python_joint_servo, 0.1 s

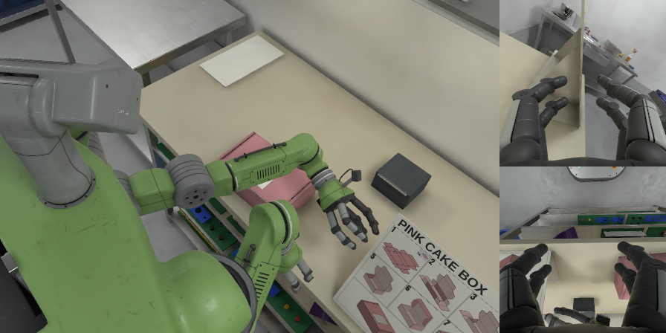R joints -22 -64 92 95 52 -144 -13, 352 -109 1026, 20 0 -98, 0 100 0, 102, tips 18 -59 147, 18 59 147, -18 59 147, -18 -60 147. L joints -16 12 58 19 106 -99 63, 533 -188 1056, -15 -96 -24, -86 0 51, 45, tips 18 31 147, 18 -31 147, -18 -30 147, -18 30 147. Torso joints 761. Base. Camera -6 -370 1958, 41 45 -79, 75 -66 2
right.servo_j([-0.389, -1.121, 1.601, 1.650, 0.913, -2.519, -0.225])
right.gripper.move(0.102)
right.move_thumb(0.018, -0.059, 0.147)
right.move_index(0.018, 0.059, 0.147)
right.move_middle(-0.018, 0.059, 0.147)
right.move_ring(-0.018, -0.060, 0.147)
left.servo_j([-0.287, 0.208, 1.020, 0.327, 1.853, -1.725, 1.095])
left.gripper.move(0.045)
left.move_thumb(0.018, 0.031, 0.147)
left.move_index(0.018, -0.031, 0.147)
left.move_middle(-0.018, -0.030, 0.147)
left.move_ring(-0.018, 0.030, 0.147)
torso.move(0.761)
base.move(0.000, 0.000, 0.000)

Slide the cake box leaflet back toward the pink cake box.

right.move_thumb(0.018, -0.060, 0.147)
right.move_index(0.018, 0.060, 0.147)
right.move_middle(-0.018, 0.060, 0.147)
right.move_ring(-0.018, -0.059, 0.147)
left.servo_j([-0.341, 0.242, 0.973, 0.323, 1.822, -1.647, 1.059])
left.move_ring(-0.018, 0.031, 0.147)
